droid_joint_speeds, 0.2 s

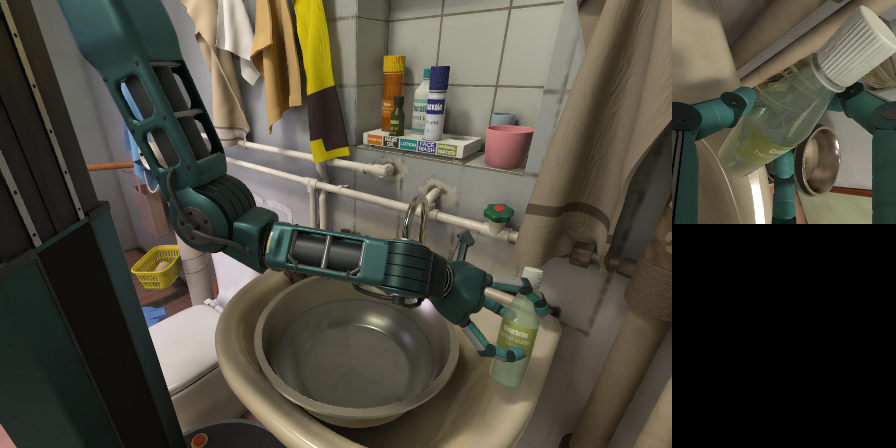R joints 16 10 76 52 -60 22, 619 -54 215, 87 -10 -47, 6 -95 31, 59, tips 0 -32 155, 32 18 154, -39 23 153. Torso joints 781. Base. Camera 331 -455 577, 1 91 -42, 100 -2 -1

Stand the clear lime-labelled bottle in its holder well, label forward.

[0.03, 0.08, -0.46, 0.88, 0.19, -0.60, 0.70, 0.000, 0.000, 0.000, 0.000, 0.000, 0.000, 0.000, 0.000, 0.000, 0.000, 0.000, 0.000, 0.00]
